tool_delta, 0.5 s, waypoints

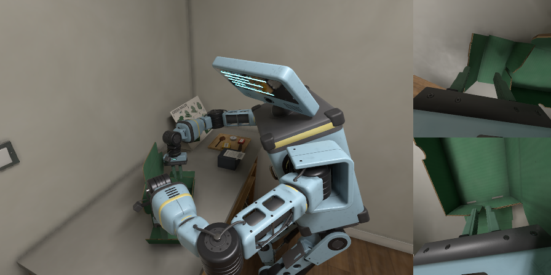R -160 677 933, 8 99 -13, -100 8 1, 19. L -165 669 594, -1 100 5, 3 -5 100, 54. Base. Camera 754, -1 44 90, 100 2 0

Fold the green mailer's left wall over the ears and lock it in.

R497503514500499501502 L502413516498500500446 B500500500
